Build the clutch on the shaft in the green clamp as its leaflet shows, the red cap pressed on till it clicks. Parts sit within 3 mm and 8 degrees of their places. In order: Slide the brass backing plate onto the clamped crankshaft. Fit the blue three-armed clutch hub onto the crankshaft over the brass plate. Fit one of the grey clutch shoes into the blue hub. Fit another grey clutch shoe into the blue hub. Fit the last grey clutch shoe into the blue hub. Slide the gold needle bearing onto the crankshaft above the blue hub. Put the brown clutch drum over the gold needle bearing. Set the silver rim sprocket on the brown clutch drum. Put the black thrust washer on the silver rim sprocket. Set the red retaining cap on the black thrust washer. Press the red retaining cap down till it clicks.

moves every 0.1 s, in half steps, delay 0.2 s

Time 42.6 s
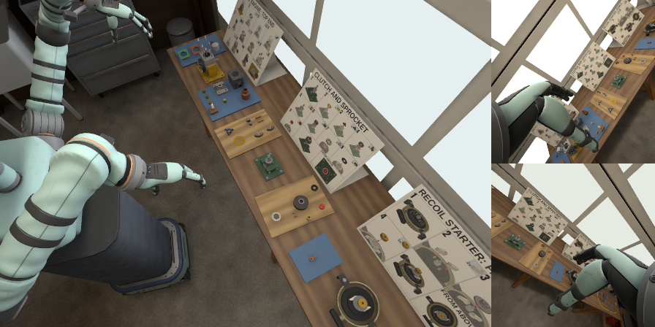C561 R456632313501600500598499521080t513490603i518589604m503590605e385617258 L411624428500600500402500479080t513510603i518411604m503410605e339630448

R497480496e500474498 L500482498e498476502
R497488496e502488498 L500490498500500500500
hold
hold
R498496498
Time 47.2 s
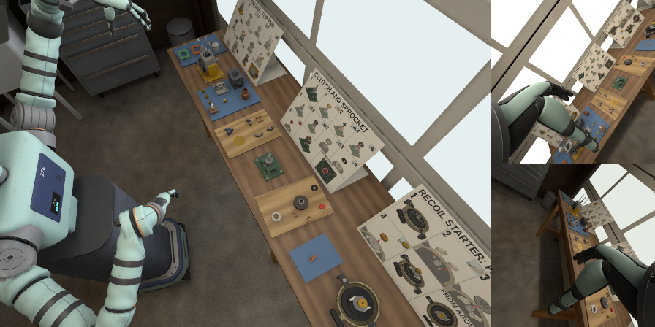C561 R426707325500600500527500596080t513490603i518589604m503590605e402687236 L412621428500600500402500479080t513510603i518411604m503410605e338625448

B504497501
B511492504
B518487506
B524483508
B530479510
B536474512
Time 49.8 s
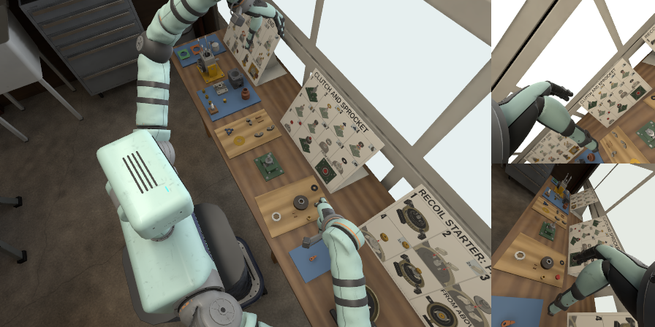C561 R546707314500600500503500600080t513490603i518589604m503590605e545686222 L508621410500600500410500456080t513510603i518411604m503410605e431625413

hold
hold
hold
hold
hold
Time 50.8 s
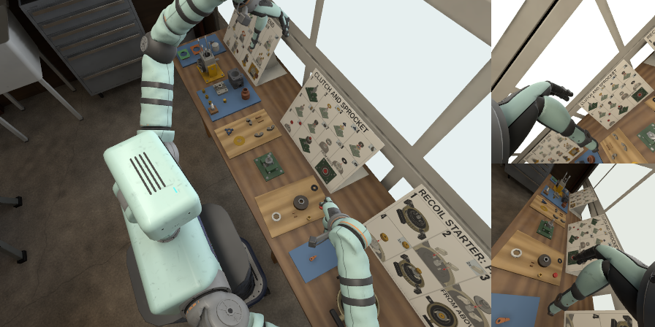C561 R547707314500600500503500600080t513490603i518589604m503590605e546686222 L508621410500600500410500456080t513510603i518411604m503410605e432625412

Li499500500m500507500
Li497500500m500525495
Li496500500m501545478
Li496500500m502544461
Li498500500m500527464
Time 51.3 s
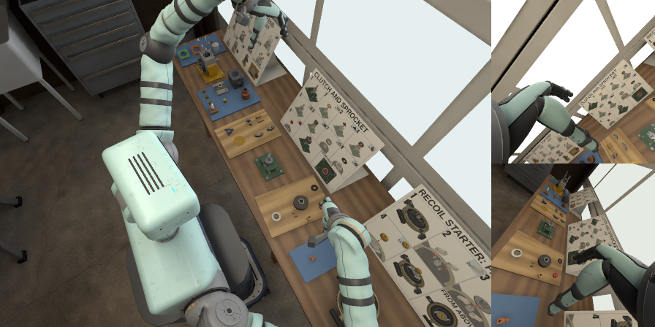C561 R547707314500600500503500600080t513490603i518589604m503590605e546686222 L508621410500600500410500456079t513510603i516411604m504427603e432625412

hold
Li499499500m501502494
Lm501501497
L498500498t500497501i499503501
L494512499t500492501i500508500m500500498
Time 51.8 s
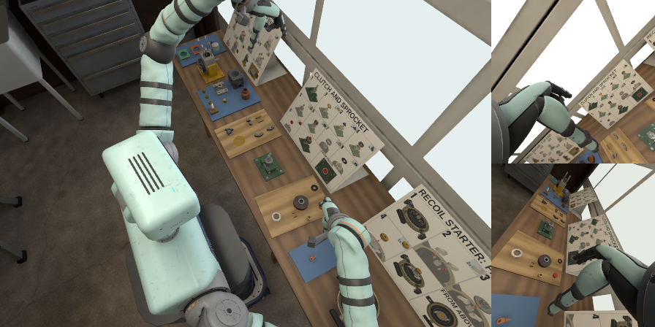C561 R547707314500600500503500600080t513490603i518589604m503590605e546686222 L508621410500600500410500456060t513511603i513412604m505464564e432625412

L488528502498502500500t500489497i500512493
L481552508496506499500t500488493i500512490
L476574513494508499500t500492492i500503494
L470588514494508499500i500502495
L468596515494508499500t500498499i500502499
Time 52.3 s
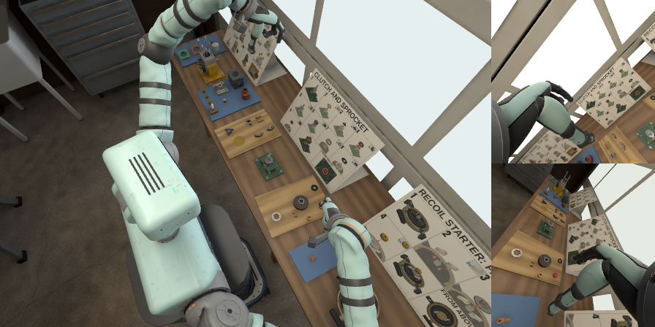C561 R547707314500600500503500600080t513490603i518589604m503590605e546686222 L506630411500600498409500459039t513497600i513427598m505464562e425632417

L470598514492508500500t500493500i501509498m500500498
L470598512492510500500t500498499i500501500m500499500
L470598512493510497500t500494499i500504500m500500499
L470598514493508497500t500492498i500506499m500500497
L470596514494508499500t500503498i500497499m500500501
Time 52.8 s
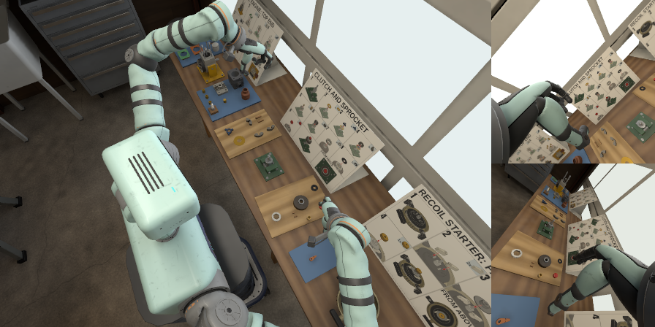C561 R547707315500600500503500600080t513490603i518589604m503590605e546686222 L498658416501600492406498466031t513491597i513431596m505463562e406644421

L470596514494510499500
L472598512494510499500
L472598512491508498500t500503499
L470598514493508497500
L470598514493508497500
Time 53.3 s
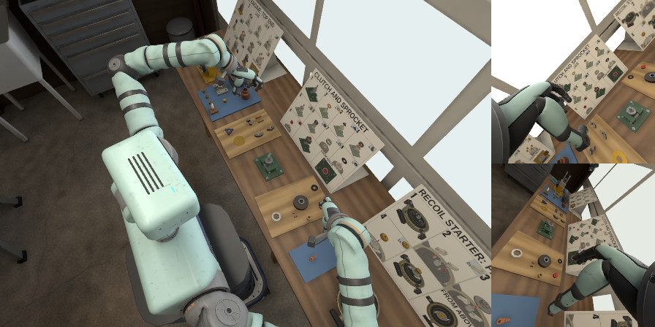C561 R547707314500600500503500600080t513490603i518589604m503590605e546686222 L490686420501599486403498475035t513493595i513428595m505463562e393649418

L470598512493508497500
L472596514493510497500
L472598514495510497500
L472598514496508499500
L474598511496506499500
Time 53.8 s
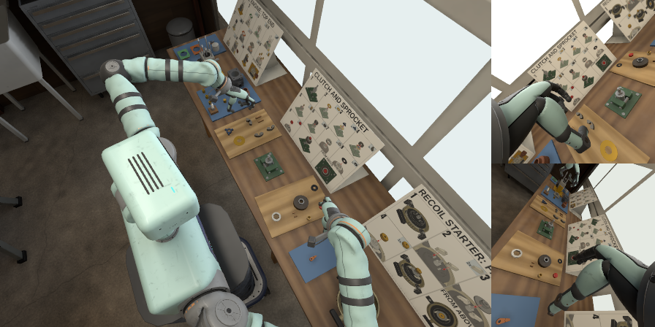C561 R547707314500600500503500600080t513490603i518589604m503590605e546686222 L482717424503598478401499484035t513494594i513428595m505463563e390650417

L477600509495506497500
L483602506498506498500
L487600505500504500500
L491594504
L494582501502502500500
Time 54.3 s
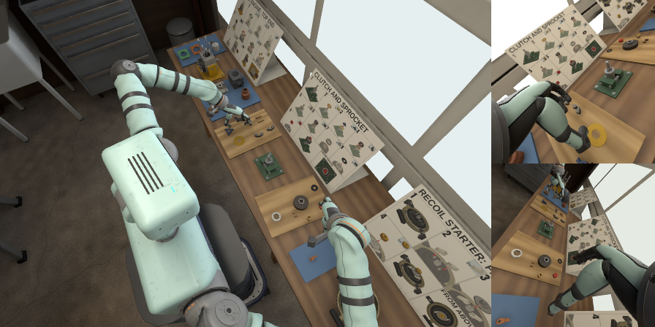C561 R547707315500600500503500600080t513490603i518589604m503590605e546686222 L477742427503597474401500488035t513494594i513428595m505463563e398657422

L498558498
L500534498
L499512496
hold
hold
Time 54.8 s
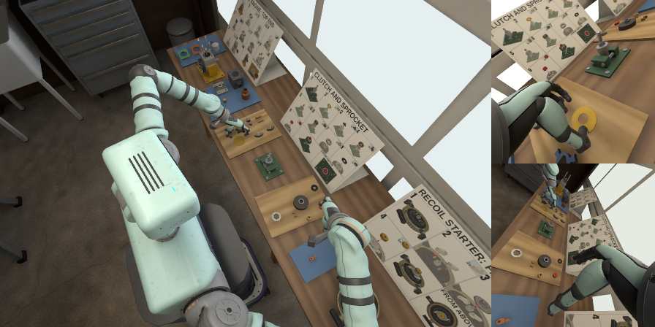C561 R547707315500600500503500600080t513490603i518589604m503590605e546686222 L476760427502597474401500489035t513494594i513428595m505463563e403665426

L500496498
hold
hold
L500494498
L499494496
hold
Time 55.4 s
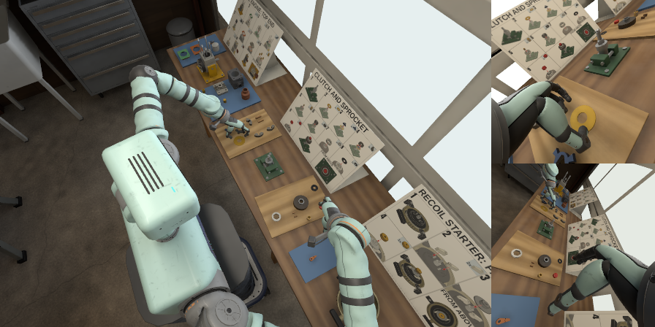C561 R547707315500600500503500600080t513490603i518589604m503590605e546686222 L476760427503597475401500490035t513494594i513428595m505463563e403664426

hold
hold
L498502498
L498512498500500498500
L500522500
L500530500
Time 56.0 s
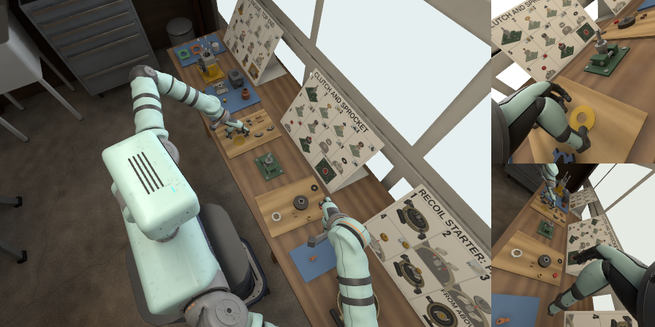C561 R547707314500600500503500600080t513490603i518589604m503590605e546686222 L476761427503597474401500490035t513494594i513428595m505463563e403666426

L500526498
L499516496
L498506498500500500500
hold
hold
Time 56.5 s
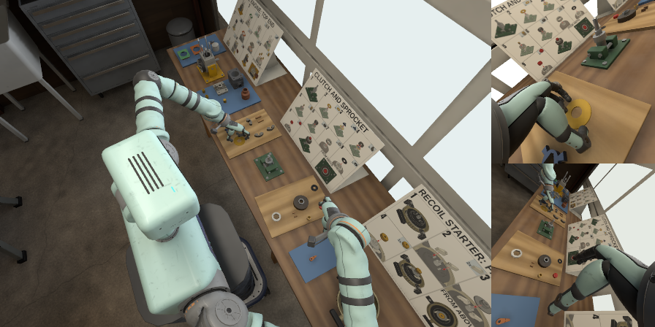C561 R547707314500600500503500600080t513490603i518589604m503590605e546686222 L476767427503597474401500490035t514493593i513428595m505463563e404671427

Lt499501501
Lt499498498i499503497
Lt500494497i500505497
hold
Li501504499
Li500501499
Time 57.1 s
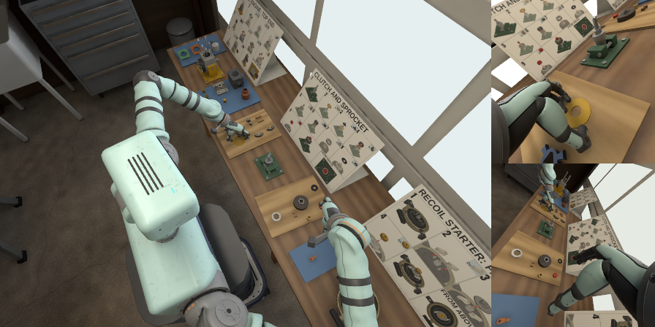C561 R547707314500600500503500600080t513490603i518589604m503590605e546687222 L476767427503597474401500490030t514490591i513431592m505463563e404671427

Lt499494499i501506498m500500499
Lt499490498i501511497m500500497
Lt500487497i502514496
L500496498m500500497
L500492498m500500497
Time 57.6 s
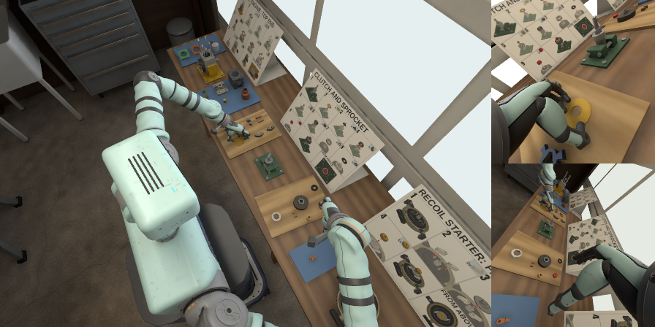C561 R547707314500600500503500600080t513490603i518589604m503590605e546686222 L476767427503596474401500490028t514488591i513431591m505463560e404671427

L500484498
L500474498i502514496m500500497e489486496
L499466496e485488495
L497466496e491486496
L498474498t500490498i501510498m500500498e495484497
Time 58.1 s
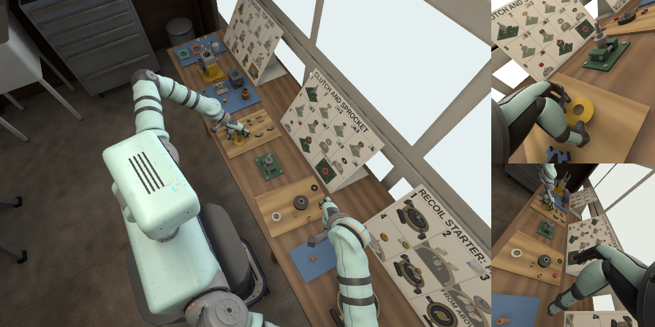C561 R547707315500600500503500600080t513490603i518589604m503590605e546686222 L476763427503597474401500490021t514483590i514436590m505463556e402669426

L500486498t501492499i501506500m500500498e498494498
Lt500505502i499498504m500500507
Lt500503502i500501503
Lt500502502i500502503m500500507
hold
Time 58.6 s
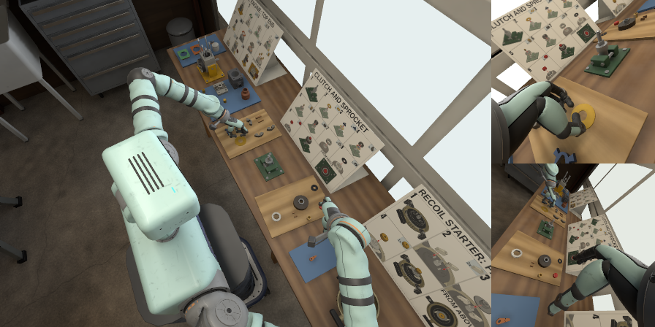C561 R547707315500600500503500600080t513490603i518589604m503590605e546686222 L476760427503597474401500490010t514477590i515445591m505463560e401667425

Lt500496500i500505500
Lt500495500i500505500
Li500505500
Li500505500
Lt500498500i501505500
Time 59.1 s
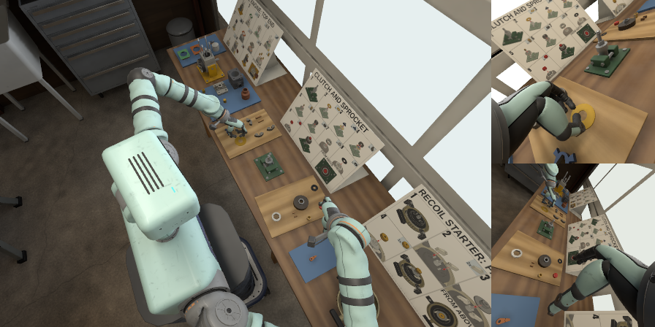C561 R547707315500600500503500600080t513490603i518589604m503590605e546686222 L476760427503596474401500490002t514472591i515452592m505463563e401667425

Lt500497500i501505499
Lt500496500
L498494498t500502500i499493500
L498484498t500509500i498486500
L500474498t499513500i497483500
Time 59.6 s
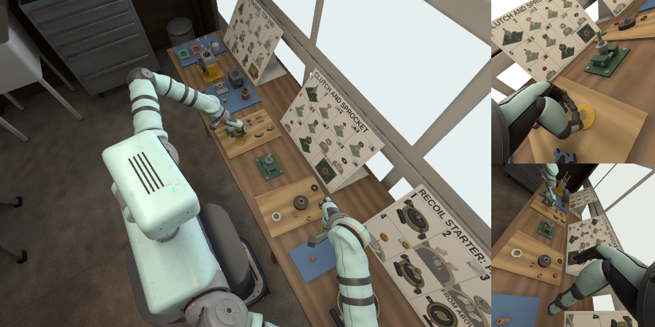C561 R547707315500600500503500600080t513490603i518589604m503590605e546686222 L476759427503596474401500490000t514469591i516456592m505463563e401667425

L500470498500502500500t499517500i498482499
L501474496500506500500t498516503i498482503
L504484497500512500500t499511503
L505492497500516500500t499508503
L505496497502520500500i500498501
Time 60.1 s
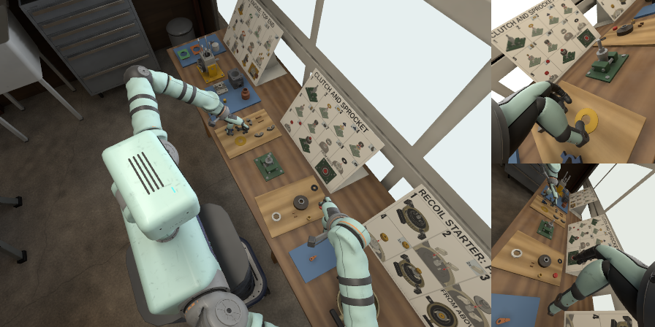C561 R547707314500600500503500600080t513490603i518589604m503590605e546686222 L477754427502596474400500494031t513490593i513429594m505463563e400664425

L504502497502518500500t500503500
L502512498500510500500
L500520498500504500500
L499524496
L500520498e503526504
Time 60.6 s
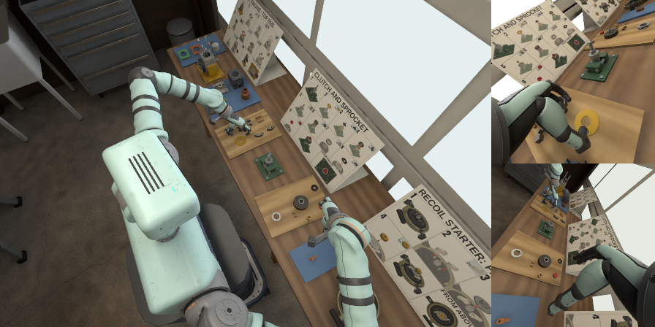C561 R547707315500600500503500600080t513490603i518589604m503590605e546686222 L478757427499597474400500507036t513494594i513427595m505463563e402667426

L500508498
L498500498
hold
hold
L500504498
L500512498
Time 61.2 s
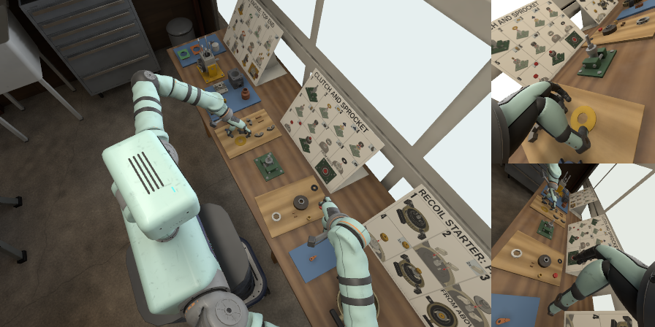C561 R547707315500600500503500600080t513490603i518589604m503590605e546686222 L478760427499597474400500507036t513494594i513427595m505463563e402670426

L498522498
Re500500502 L498530498500502500500e502534502
L500526498e502534502
L499516496e500522500
Le500512500
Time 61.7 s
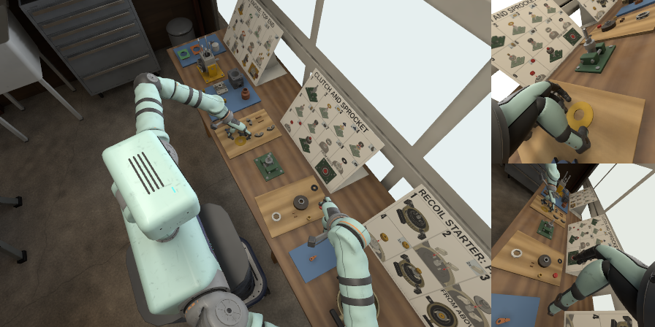C561 R547707315500600500503500600080t513490603i518589604m503590605e546687222 L478766427498597474400500508036t513494594i513427595m505463563e403677427

L497506496t500494497i500505496
Lt500493497
L500504498i500506498
Lt500496499i500499500
Lt500495500i500498501
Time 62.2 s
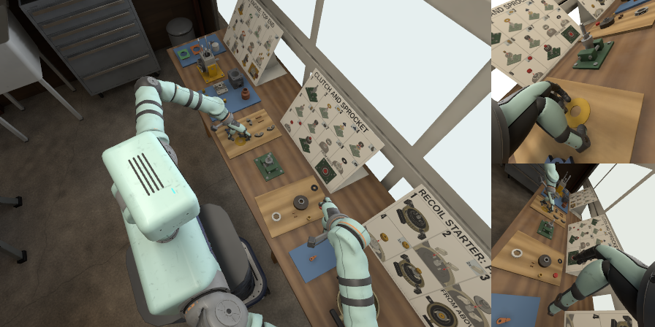C561 R547707314500600500503500600080t513490603i518589604m503590605e546687222 L477767427498597474400500508029t514489591i513431591m505463563e403678427

Li500504499m500500499
L502496498i500505499m500500498
L502490498m500500497
L502480498t500495499i501505499
L500468498t500494499i501506499m500500497e489486496
L497464496i501507499
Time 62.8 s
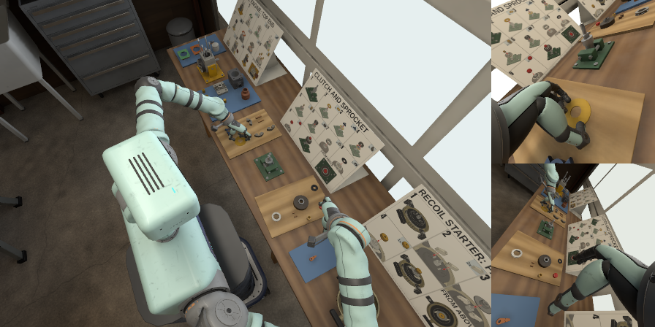C561 R547707315500600500503500600080t513490603i518589604m503590605e546687222 L478766427498597474400500508028t514488591i513432591m505463560e402677426

L495468497t500493498m500500497
L497480496
Lt500491498i501509498m500500498
hold
Li501511497m500500499
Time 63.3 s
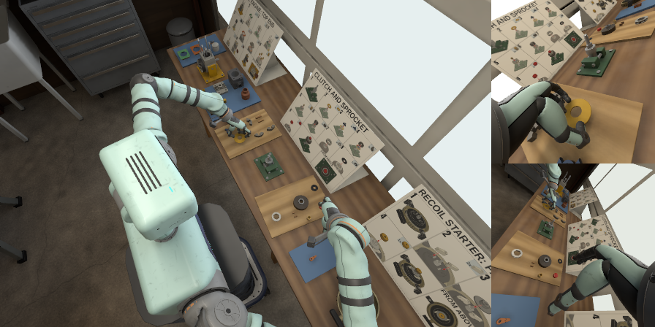C561 R547707314500600500503500600080t513490603i518589604m503590605e546686222 L477760427498597474400500508027t514487591i513431592m505463556e400673426

Lt500490498m500500499
L500490498i502512497m500499498
L500480498t500489497i502513496
L501460494
L506438491t500488497i502514496m500500499
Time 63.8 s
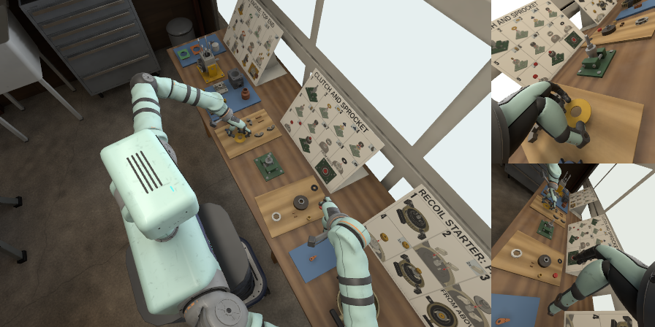C561 R547707315500600500503500600080t513490603i518589604m503590605e546686222 L478759427498597474400500508028t514487591i513431592m505463555e400672426

L516424480498502500500
L530420465496506501500
L543432450496508501500
L557452437494508499500
L563470430494510499500
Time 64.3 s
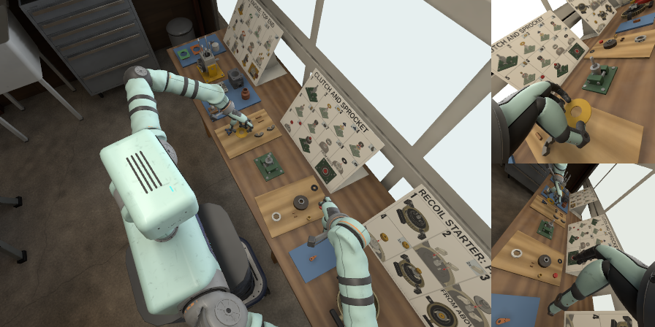C561 R547707315500600500503500600080t513490603i518589604m503590605e546686222 L483742422497596473401500510028t514487591i513431592m505462553e400663425

L567486429494510499500
L567494427494510499500
L565496428494510499500
L557506437496510499500
L543520450496508499500
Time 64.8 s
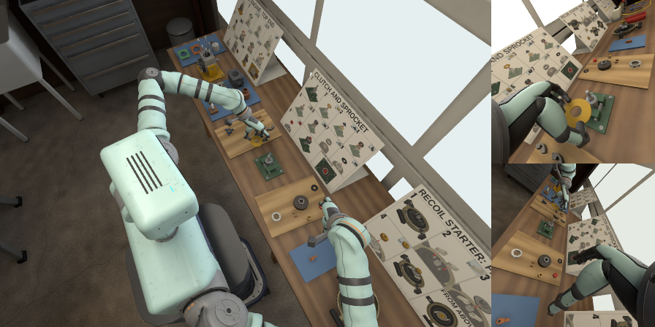C561 R547707315500600500503500600080t513490603i518589604m503590605e546686222 L500737403494595468402501519028t514487591i513431592m505462553e414672429

L526528466
L509526486
L499518496e508510500
L498506498e504502501
Le506498501
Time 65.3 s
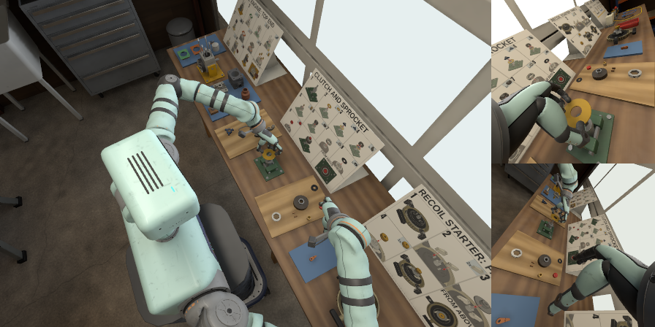C561 R547707314500600500503500600080t513490603i518589604m503590605e546686222 L509743393493594466403501524028t514487591i513431592m505462553e422680429

hold
hold
L498498498
hold
hold
